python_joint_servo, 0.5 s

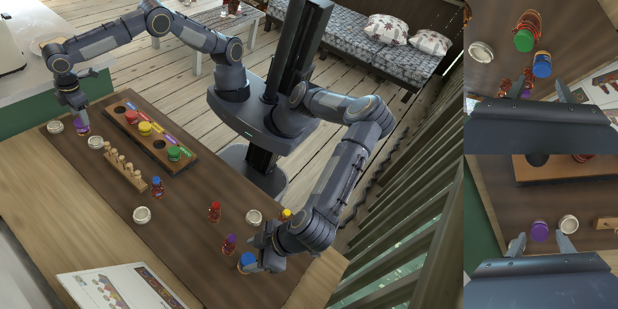R joints 3 57 -21 44 -2 76 -15, 639 -352 869, 0 0 -100, -1 100 0, 62. L joints 36 45 24 61 -13 66 -78, 596 387 876, 20 -35 -91, 86 51 -1, 62. Torso joints 447. Base. Camera 888 457 1577, -55 -35 -75, -66 74 13
right.servo_j([0.054, 0.991, -0.371, 0.761, -0.033, 1.333, -0.254])
right.gripper.move(0.062)
left.servo_j([0.633, 0.789, 0.421, 1.062, -0.223, 1.152, -1.356])
left.gripper.move(0.062)
torso.move(0.447)
base.move(0.000, 0.000, 0.000)

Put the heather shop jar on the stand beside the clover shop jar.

right.servo_j([0.055, 0.990, -0.371, 0.762, -0.033, 1.333, -0.254])
left.servo_j([0.630, 0.793, 0.417, 1.070, -0.227, 1.136, -1.351])
